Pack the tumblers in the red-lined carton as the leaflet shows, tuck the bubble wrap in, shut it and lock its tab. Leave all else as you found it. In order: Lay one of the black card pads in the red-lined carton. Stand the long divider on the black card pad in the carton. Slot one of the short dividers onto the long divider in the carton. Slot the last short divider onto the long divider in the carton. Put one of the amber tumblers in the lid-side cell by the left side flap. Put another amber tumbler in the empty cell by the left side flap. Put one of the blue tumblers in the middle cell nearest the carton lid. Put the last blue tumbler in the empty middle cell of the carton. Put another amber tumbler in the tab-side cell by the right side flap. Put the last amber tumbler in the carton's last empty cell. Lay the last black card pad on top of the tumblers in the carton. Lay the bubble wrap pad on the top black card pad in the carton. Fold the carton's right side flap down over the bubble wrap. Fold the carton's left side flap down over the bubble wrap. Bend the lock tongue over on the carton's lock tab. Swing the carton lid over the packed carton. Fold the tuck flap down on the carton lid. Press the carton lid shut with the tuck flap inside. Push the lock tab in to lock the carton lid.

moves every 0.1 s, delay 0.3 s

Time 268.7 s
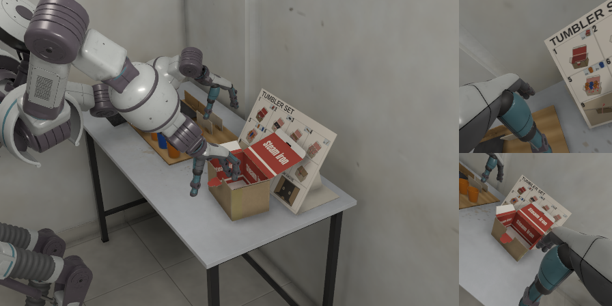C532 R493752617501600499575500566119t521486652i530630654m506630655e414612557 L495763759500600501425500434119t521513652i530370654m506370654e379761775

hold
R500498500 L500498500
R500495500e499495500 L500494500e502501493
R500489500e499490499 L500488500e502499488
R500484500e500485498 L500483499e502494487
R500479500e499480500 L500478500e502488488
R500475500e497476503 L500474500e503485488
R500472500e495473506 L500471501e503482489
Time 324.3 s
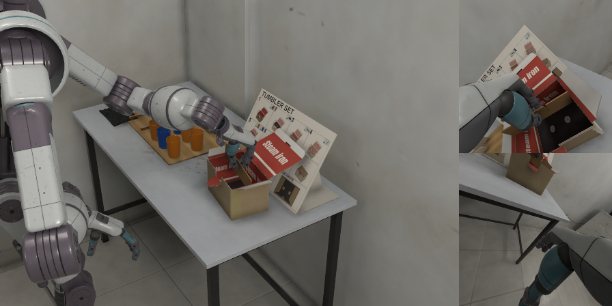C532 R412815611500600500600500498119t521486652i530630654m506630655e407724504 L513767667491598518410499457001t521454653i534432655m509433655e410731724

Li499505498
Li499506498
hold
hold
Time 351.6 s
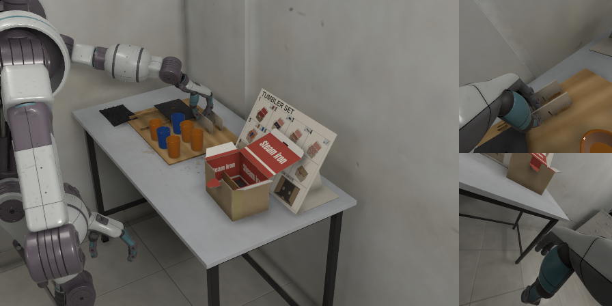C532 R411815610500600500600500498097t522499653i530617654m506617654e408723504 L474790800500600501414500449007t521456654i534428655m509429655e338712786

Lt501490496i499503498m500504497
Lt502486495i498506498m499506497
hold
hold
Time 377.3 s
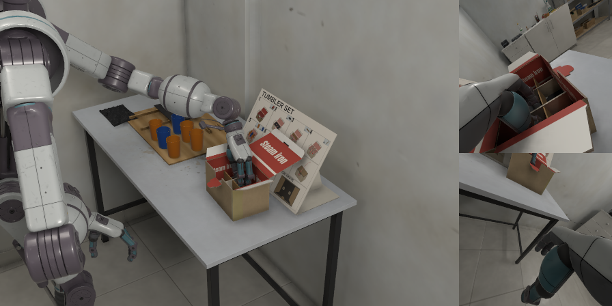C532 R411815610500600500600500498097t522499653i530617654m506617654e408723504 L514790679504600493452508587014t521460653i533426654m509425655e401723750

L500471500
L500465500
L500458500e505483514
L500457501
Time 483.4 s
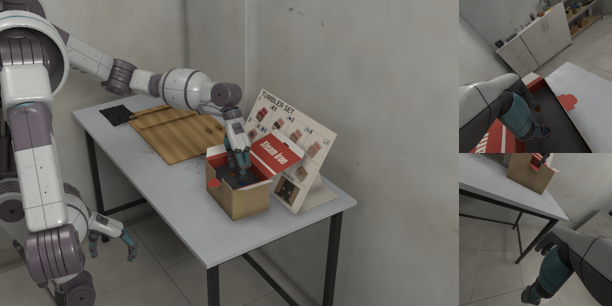C532 R411815610500600500600500498097t522499653i530617654m506617654e408723504 L511772668500600500455501589029t522476654i522408655m509446593e404723745

L500464500
L499475500
L500488500
hold
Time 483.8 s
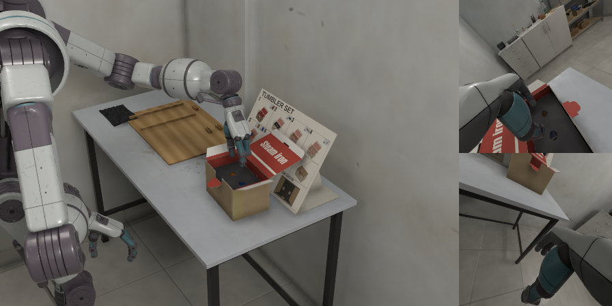C532 R411815610500600500600500498097t522499653i530617654m506617654e408723504 L511759667501600500455501589030t521477654i522407655m509446593e406719748

L500500500
hold
hold
hold
L499500501 B500499501
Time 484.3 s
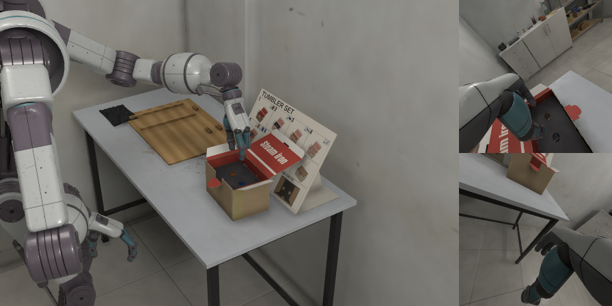C532 R411815610500600500600500498097t522499653i530617654m506617654e408723504 L511754667501600500455501589030t521477654i522407655m509446593e408717749

L498500501 B501497501
L497500501 B502496502
L497501500 B503494502
L496501501500501500500 B503493503
L494500502 B503491504
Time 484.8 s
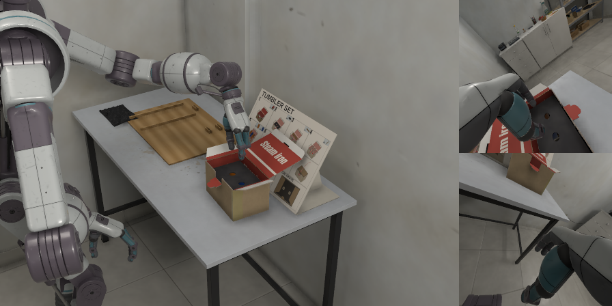C532 R412815610500600500600500498097t522499653i530617654m506617654e408723504 L511754668501600500455501589030t521477654i522407655m509446593e408717749

L493499502500501500500 B504491505
L492499502500501500500 B505489505
L493500503 B505488505
L492501503500501500500 B505487506
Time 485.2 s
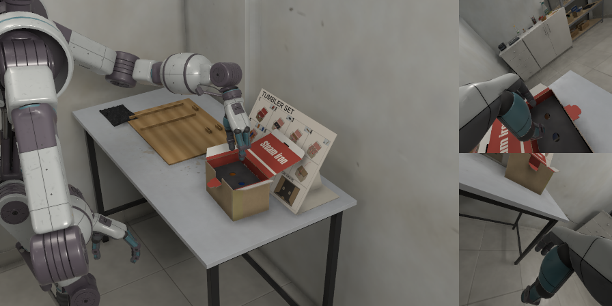C532 R415815608500600500600500499097t522499653i530617654m506617654e412723502 L511754668501600500455501589030t521477654i522407655m509446593e407717749

L491501502500502500500 B505487507
L490500503 B506486507
L490500504500502500500 B506485507
L489500504 B507484507
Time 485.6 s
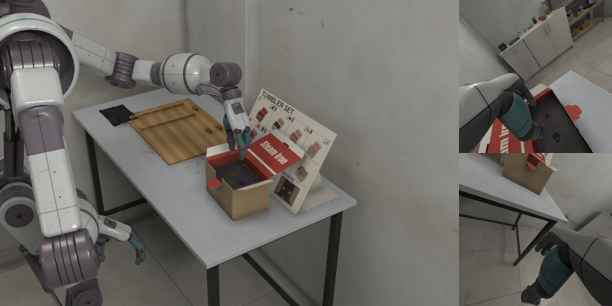C532 R418815606500600500600500501097t522499653i530617654m506617654e417723500 L511754667501600500454501589030t521477654i522407655m509446593e407718748

L489501503500502501500 B507483508
L489500503 B507483508
L489500503500502500500 B507483508
L488500504 B507484508
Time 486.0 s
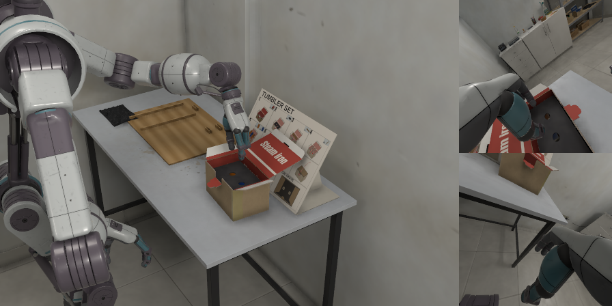C532 R424815602500600500600500503097t522499653i530617654m506617654e425723497 L511754668501600500455501589030t521477654i522407655m509446593e406718747

L489500505500502500500 B507484508
L489500504 B507484508
L489500504500502501500 B507484507
L489501503 B506484507
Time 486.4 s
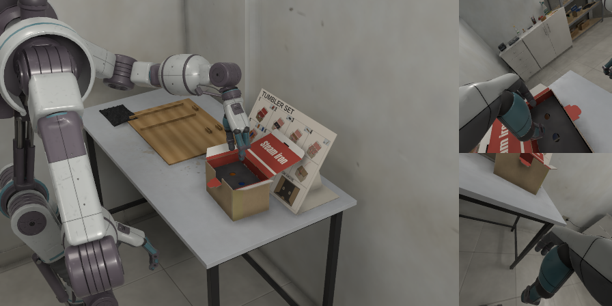C532 R430815599500600500600500505097t522499653i530617654m506617654e433723493 L511754667501600500455501589030t521477654i522407655m509446593e406719746

L490500503 B506485507
L490500503500501500500 B506485507
L491500504500502500500 B506486506
L492500504 B505487506
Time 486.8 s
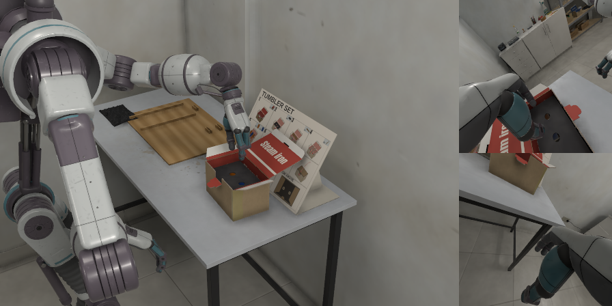C532 R436815595500600500600500507097t522499653i530617654m506617654e441723490 L511754667501600500455500589030t521477654i522407655m509446593e405719744

L493501503 B505489505
L493500502500501500500 B504490505
L493500502 B504491504
L494499502 B503492504
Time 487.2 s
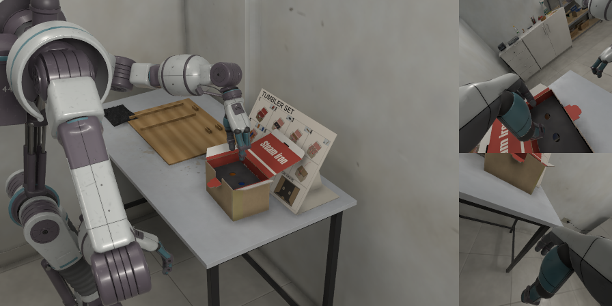C532 R441815593500600500600500509097t522499653i530617654m506617654e448723487 L511754667501600500455500589030t521477654i522407655m509446593e405719743

L496499501 B503494503
L497500501500501500500 B502495503
B502496502
L498500501
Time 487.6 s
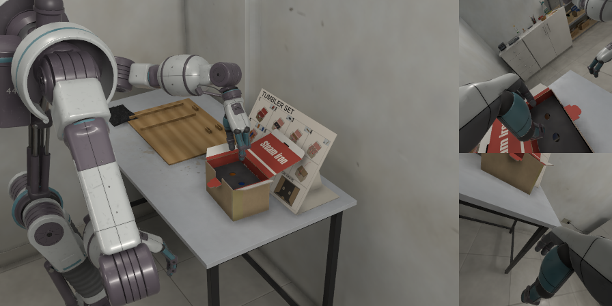C532 R444815591500600500599500510097t522499653i530617654m506617654e453723486 L511754667501600500455500589030t521477654i522407655m509446593e404719742

hold
hold
L495500509500497500500
L490500519500493500500
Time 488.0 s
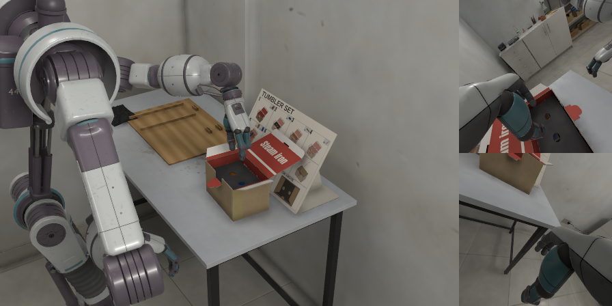C532 R446815591500600500599500511097t522499653i530617654m506617654e455723485 L511754667501600500455500589030t521477654i522407655m509446593e404719741

L482501533500487500500
L476502542500484500500
L472502549500481500500
L471502551500480500500
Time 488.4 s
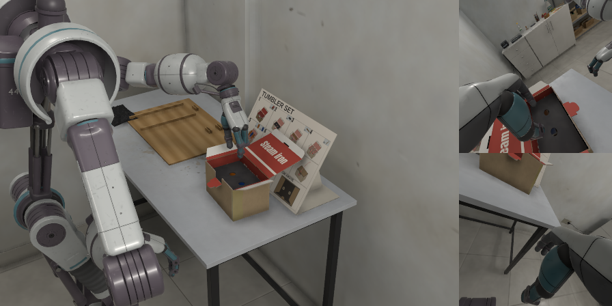C532 R446815591500600500599500511097t522499653i530617654m506617654e455723485 L509754672501600500450500586030t521477654i522407655m509446593e401718743

L470504548500480500500
L470507544500480500500
L470509539500480500500
L470510536500480500500
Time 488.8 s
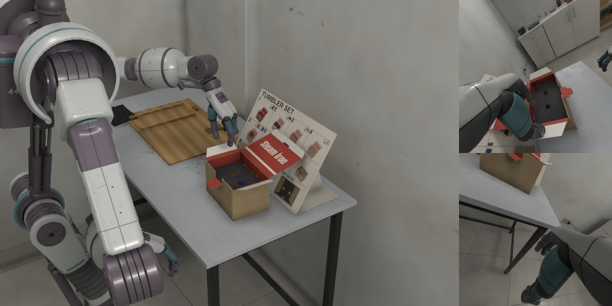C532 R445815591500600500599500511097t522499653i530617654m506617654e455723485 L498755691501600500429500570030t521477654i522407655m509446593e381717751

L470512533500480500500
L469514532500479500500
L469514531501479500500
L469514530501480501500
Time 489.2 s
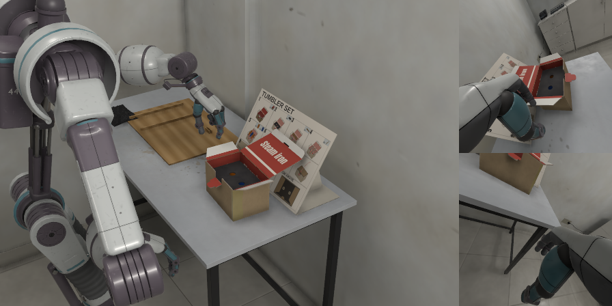C532 R446815591500600500599500510097t522499653i530617654m506617654e455723485 L486758707501600500412501548030t521477654i522407655m509446593e359713756

L469514529500480500500
L469515530500480500500
L468515530501480500500
L469515530501479501500
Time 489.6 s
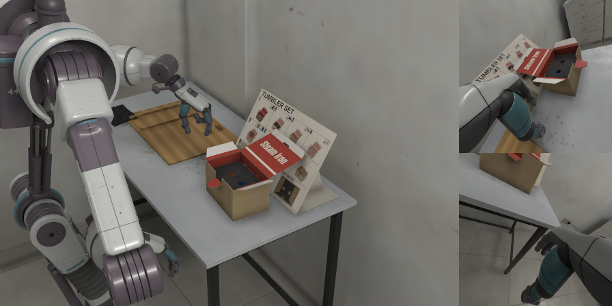C532 R446815591500600500599500510097t522499653i530617654m506617654e455723485 L473764720500600500402500521030t521477654i522407655m509446593e341709757

L469514530500479500500e468485497
L470513530500480500500e470484497
L469513532501480500500e472484497
L469512532501479501500
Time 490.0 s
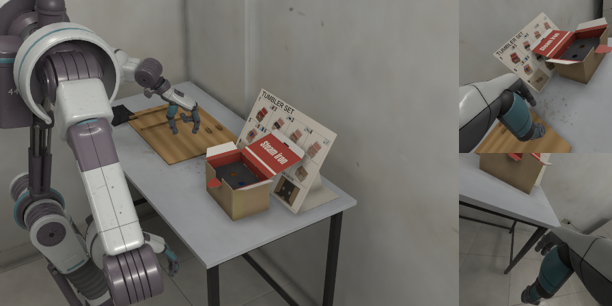C532 R446815591500600500599500511097t522499653i530617654m506617654e455723485 L462769730500600500400500496030t521477654i522407655m509446593e325704756

L468512532501479501500
L469510533501480500500
L469510534501480500500
L469509535500479501500
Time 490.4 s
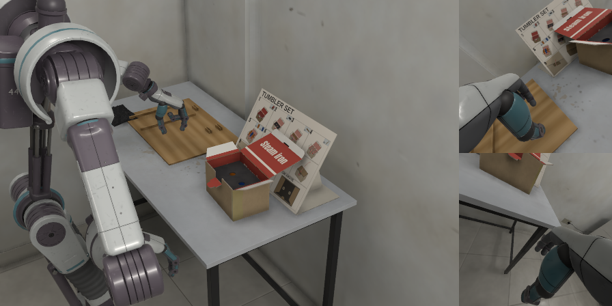C532 R445815591500600500599500511097t522499653i530617654m506617654e455723485 L449774744500600500407500464030t521477654i522407655m509446593e314697755

L469508535500479501500
L469507535501480501500
L469507536501480501500e489486499
L469506537500479501500e491486500
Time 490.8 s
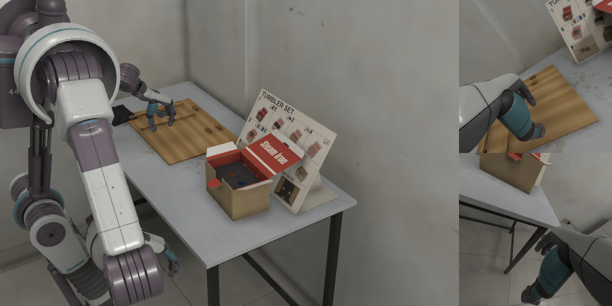C532 R446815591500600500599500510097t522499653i530617654m506617654e455723485 L436778758501600500420500439030t521477654i522407655m509446593e305691753

L470505537500479501500e493488500
L469506536500479501500
L469505536501480501500
L468506537501479501500
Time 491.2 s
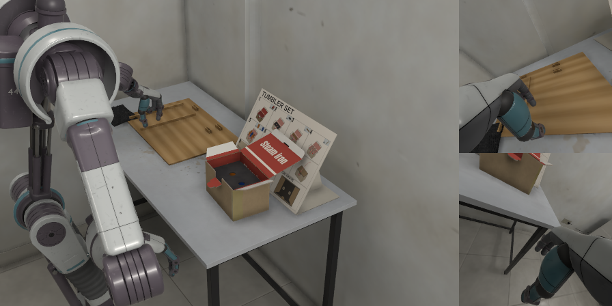C532 R446815591500600500599500510097t522499653i530617654m506617654e455723485 L424780773500600500441500420030t521477654i522407655m509446593e300685753

L469506536501479501500
L469506536500479501500e496498498
L469505537500480501500
L469505537500480501500
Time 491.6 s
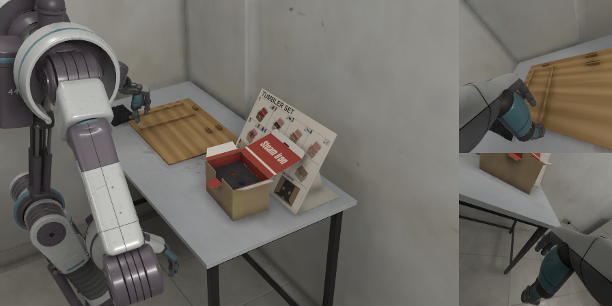C532 R446815591500600500599500510097t522499653i530617654m506617654e455723485 L412782788500600500466500406030t521477654i522407655m509446593e297681753

L469506536500479501500
L469505536501479501500e498508496
L469505536501480501500e501509497
L469506536500480501500e502511497
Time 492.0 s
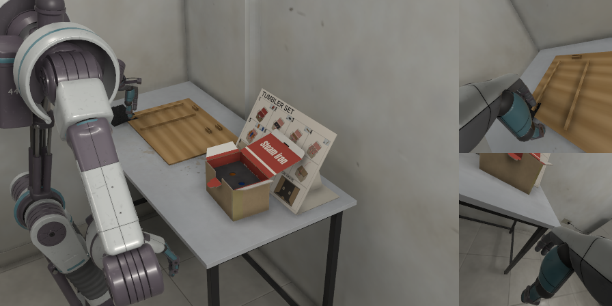C532 R446815591500600500599500510097t522499653i530617654m506617654e455723485 L400784802500600499493499400030t521477654i522407655m509446593e295680752

L470505536500480500500e503512497
L471506534500480501500
L477503528501484501500
L484503519500489501500
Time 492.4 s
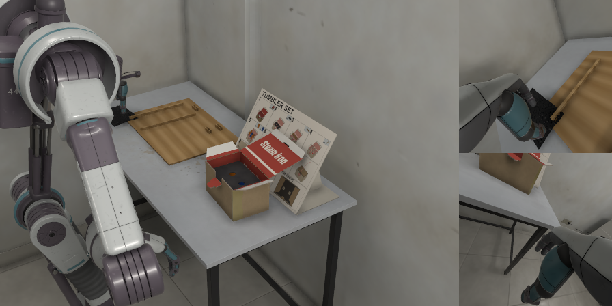C532 R446815591500600500599500510097t522499653i530617654m506617654e455723485 L388786817500600499522499402030t521477654i522407655m509446593e295684750

L492502510501494501500
hold
hold
hold
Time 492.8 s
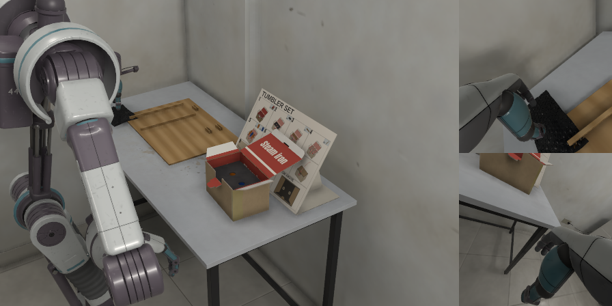C532 R446815591500600500599500511097t522499653i530617654m506617654e455723485 L379787828500600499541499409030t521477654i522407655m509446593e297688749

hold
hold
hold
L499506499500497500500
L499513498500494500500
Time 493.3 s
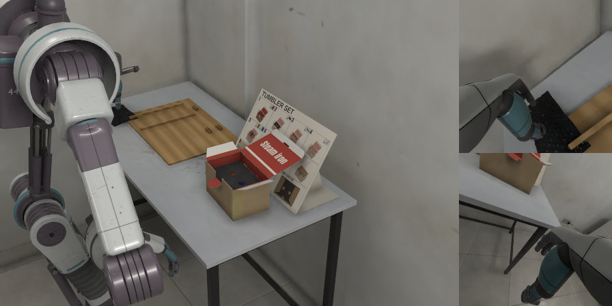C532 R446815591500600500599500510097t522499653i530617654m506617654e455723485 L379787828500600500542500409030t521477654i522407655m509446593e297689749

L498521498499491500500
L499522499500491500500
L499520499500493500500
L500515498
L500508499
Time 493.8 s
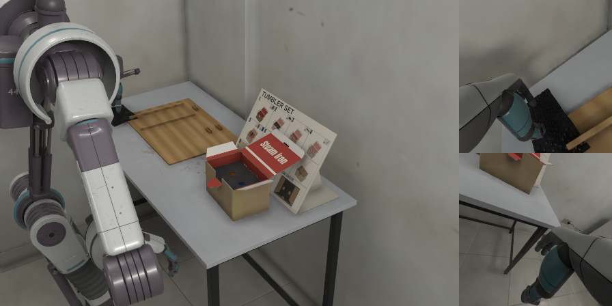C532 R445815591500600500599500511097t522499653i530617654m506617654e455723485 L378792827500600500548500412030t521477654i522407655m509446593e299695747

hold
hold
Li499500500
hold
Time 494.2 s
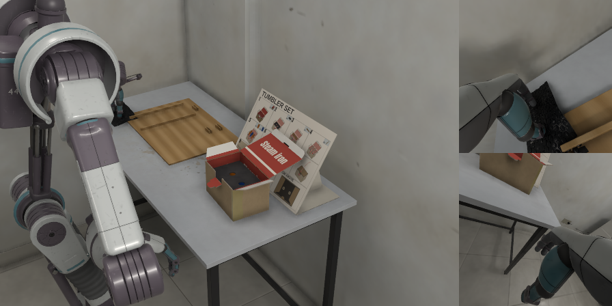C532 R446815591500600500599500510097t522499653i530617654m506617654e455723485 L378798827500600500554500416031t521477654i522407655m509446593e302701746

L500502500
hold
L500503500t500500499
L500505500e501500501
L500507500
L500500500
L500500500t501499500
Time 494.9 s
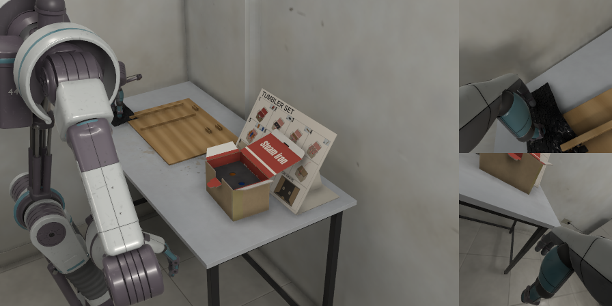C532 R446815591500600500599500510097t522499653i530617654m506617654e455723485 L378798827500600500554500416031t521478653i521407655m509446593e302702745

hold
hold
Lt500499501
hold
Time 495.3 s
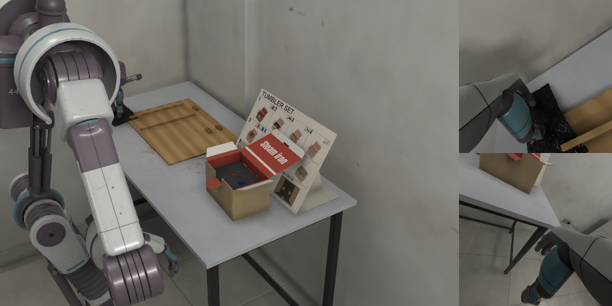C532 R446815591500600500599500511097t522499653i530617654m506617654e455723485 L378798827500600500554500416031t521478653i521407655m509446593e302701746

hold
L500503500
L500505500
L500506499
L499508499i500500499
